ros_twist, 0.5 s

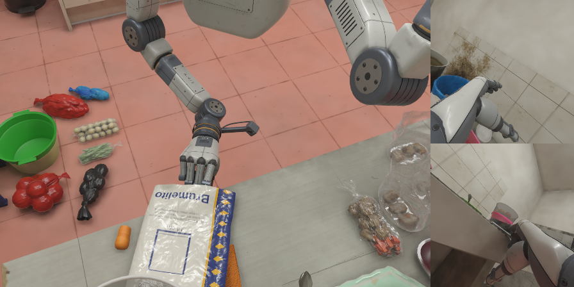R 412 96 747, 82 25 -52, 50 16 85, 72, tips 15 -12 123, 15 106 123, 7 43 74, -10 40 66, -21 39 60. L 378 547 1317, 94 30 -17, 25 -93 -27, 96, tips 15 12 123, 21 -106 124, 4 -106 125, -13 -107 122, -28 -104 102. Camera 757 275 1459, -55 -24 -80, -40 92 0

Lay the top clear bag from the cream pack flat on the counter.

right_twist: {linear: {x: -0.036, y: -0.006, z: 0.004}, angular: {x: 0.00, y: 0.00, z: 0.00}}
right_gripper: {position: 0.072}
right_thumb: {thumb_x: 0.000, thumb_y: 0.000, thumb_z: 0.000}
right_index: {index_x: 0.000, index_y: 0.000, index_z: 0.000}
right_middle: {middle_x: 0.000, middle_y: 0.000, middle_z: 0.000}
right_ring: {ring_x: 0.000, ring_y: 0.000, ring_z: 0.000}
right_little: {little_x: 0.000, little_y: 0.000, little_z: 0.000}
left_twist: {linear: {x: 0.000, y: 0.000, z: 0.000}, angular: {x: 0.00, y: 0.00, z: 0.00}}
left_gripper: {position: 0.096}
left_thumb: {thumb_x: 0.000, thumb_y: 0.000, thumb_z: 0.000}
left_index: {index_x: 0.000, index_y: 0.000, index_z: 0.000}
left_middle: {middle_x: 0.000, middle_y: 0.000, middle_z: 0.000}
left_ring: {ring_x: 0.000, ring_y: 0.000, ring_z: 0.000}
left_little: {little_x: 0.000, little_y: 0.000, little_z: 0.000}
